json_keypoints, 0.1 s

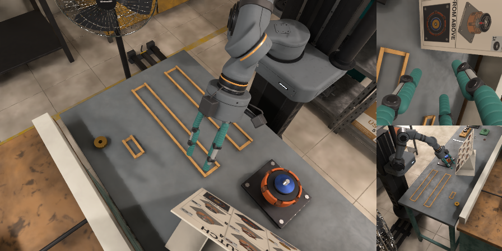R 571 157 149, 46 19 -87, 38 84 38, 55. Base. Camera 787 338 752, -34 -39 -85, -79 62 3
{"arm": {"points": [515.0, 134.4, 252.8, 556.5, 125.0, 134.5, 585.0, 188.4, 163.4]}, "base": [0.0, 0.0, 0.000]}

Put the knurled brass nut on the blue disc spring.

{"arm": {"points": [544.7, 98.2, 250.4, 593.3, 79.6, 135.9, 614.5, 148.2, 158.5]}, "base": [0.0, -0.1, 0.000]}
